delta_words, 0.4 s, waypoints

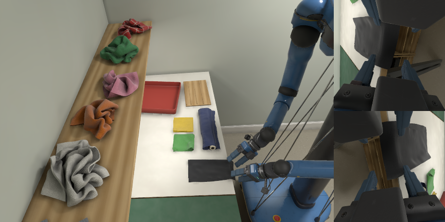R 266 1095 760, -73 64 -23, -66 -75 0, 60. L 266 1095 670, -76 60 23, 62 79 -1, 60. Base. Camera 1855, -5 68 73, 100 8 0

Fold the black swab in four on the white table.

R left 23 up 1 L left 23 tipaway 0 B500500500
